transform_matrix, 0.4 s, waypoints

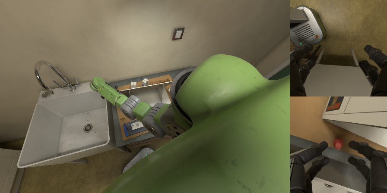R 598 -174 60, -2 -21 -98, -100 9 1, 39, tips 18 -28 146, 18 27 147, -18 28 146, -18 -28 146. L 144 434 163, 0 0 -100, 42 91 0, 101, tips 18 58 147, 18 -58 147, -18 -58 147, -18 59 147. Base. Camera 84 -47 835, 39 -37 -84, -68 -73 0
right matrix: -0.087 -0.996 -0.024 0.598 -0.974 0.090 -0.208 -0.174 0.209 0.006 -0.978 0.060; gripper: 0.039; thumb: 0.018 -0.028 0.146; index: 0.018 0.027 0.147; middle: -0.018 0.028 0.146; ring: -0.018 -0.028 0.146
left matrix: -0.909 0.416 -0.001 0.144 0.416 0.909 -0.001 0.434 0.001 -0.002 -1.000 0.163; gripper: 0.101; thumb: 0.018 0.058 0.147; index: 0.018 -0.058 0.147; middle: -0.018 -0.058 0.147; ring: -0.018 0.059 0.147
base: 0.000 0.000 0.000

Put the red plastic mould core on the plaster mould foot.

right matrix: -0.087 -0.996 -0.020 0.599 -0.974 0.090 -0.208 -0.174 0.209 0.002 -0.978 0.043; gripper: 0.040; index: 0.018 0.028 0.146
left matrix: -0.909 0.416 -0.002 0.144 0.416 0.909 -0.001 0.434 0.001 -0.001 -1.000 0.163; index: 0.018 -0.059 0.147; ring: -0.018 0.058 0.147
